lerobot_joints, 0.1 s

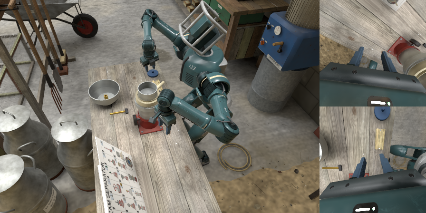R joints 125 36 -103 121 -60 97 -27, 322 -153 952, -9 -22 -97, -95 -26 14, 40. L joints 119 75 -93 109 -74 111 -123, 370 371 990, 1 -1 -100, 34 -94 1, 52. Torso joints 260. Base. Camera 564 994 1854, -18 -65 -74, -97 25 1
{"right_j1.pos": 124.6, "right_j2.pos": 36.5, "right_j3.pos": -103.5, "right_j4.pos": 120.9, "right_j5.pos": -59.7, "right_j6.pos": 96.7, "right_j7.pos": -26.7, "right_grip.pos": 37, "left_j1.pos": 119.4, "left_j2.pos": 75.3, "left_j3.pos": -92.7, "left_j4.pos": 109.5, "left_j5.pos": -73.8, "left_j6.pos": 110.9, "left_j7.pos": -123.3, "left_grip.pos": 47, "t1.pos": 260.2, "forward.pos": 0.0, "left.pos": 0.0, "turn_left.pos": 0.0}

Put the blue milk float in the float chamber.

{"right_j1.pos": 124.1, "right_j2.pos": 43.9, "right_j3.pos": -110.4, "right_j4.pos": 127.2, "right_j5.pos": -63.8, "right_j6.pos": 95.7, "right_j7.pos": -15.7, "right_grip.pos": 37, "left_j1.pos": 119.5, "left_j2.pos": 75.2, "left_j3.pos": -92.7, "left_j4.pos": 109.4, "left_j5.pos": -73.7, "left_j6.pos": 111.0, "left_j7.pos": -123.3, "left_grip.pos": 48, "t1.pos": 259.7, "forward.pos": -0.1, "left.pos": 0.1, "turn_left.pos": 0.0}
